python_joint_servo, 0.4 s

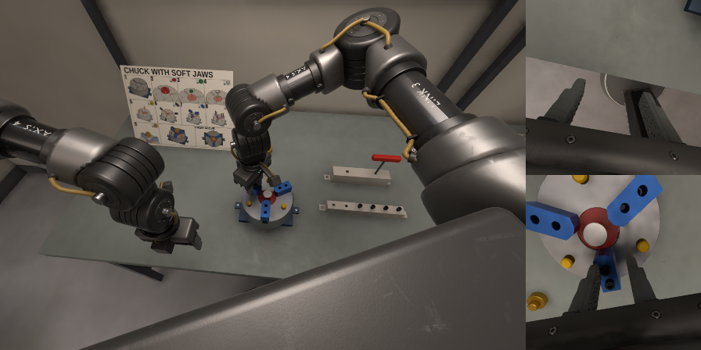R joints 93 12 -112 107 -69 -5 147, 456 -99 944, 2 -1 -100, -60 80 -1, 34. L joints 97 11 -114 136 -69 -11 9, 333 120 973, 0 0 -100, -38 -92 0, 69. Torso joints 825. Base. Head -17 56. Camera 120 -23 1509, 54 -17 -83, -30 -95 0
right.servo_j([1.621, 0.215, -1.961, 1.876, -1.201, -0.080, 2.561])
right.gripper.move(0.034)
left.servo_j([1.698, 0.194, -1.993, 2.380, -1.200, -0.196, 0.159])
left.gripper.move(0.069)
torso.move(0.825)
base.move(0.000, 0.000, 0.000)
head.move(-0.301, 0.970)

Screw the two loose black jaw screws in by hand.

right.servo_j([1.619, 0.249, -1.961, 1.891, -1.196, -0.075, 2.541])
right.gripper.move(0.032)
left.servo_j([1.698, 0.195, -1.993, 2.378, -1.200, -0.196, 0.156])
